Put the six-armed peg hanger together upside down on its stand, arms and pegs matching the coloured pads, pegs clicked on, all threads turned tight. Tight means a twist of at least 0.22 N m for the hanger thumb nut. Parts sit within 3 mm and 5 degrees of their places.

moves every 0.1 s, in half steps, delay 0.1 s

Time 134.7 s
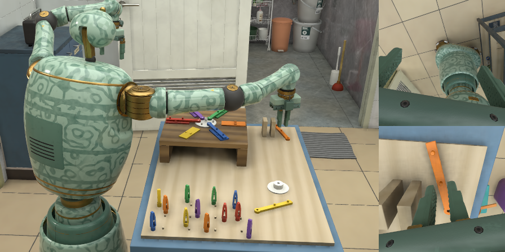C527 R596706661500600500597500523018e538656618 L413664760495600492584500445110e348619741

R498528500500500498500
R498528498
R498518498
R498508500
hold
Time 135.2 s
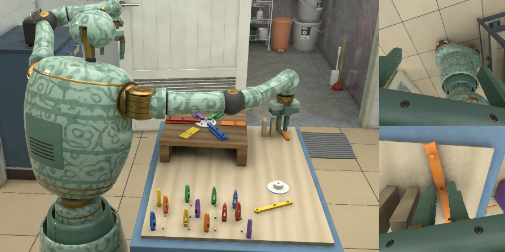C527 R595711661500600500597500523018e538659617 L413664760495600492584500445110e348619741

hold
R500500498500500500482
hold
hold
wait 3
R498498500500500500515
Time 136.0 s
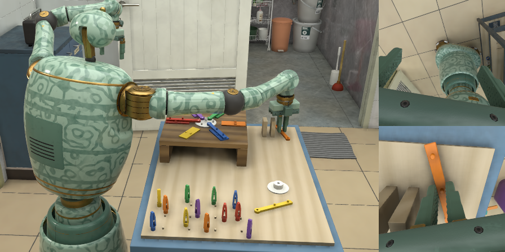C527 R596712661500600500597500523013e538659617 L413664760495600492584500445110e348619741

hold
hold
hold
R500484498
R500456498
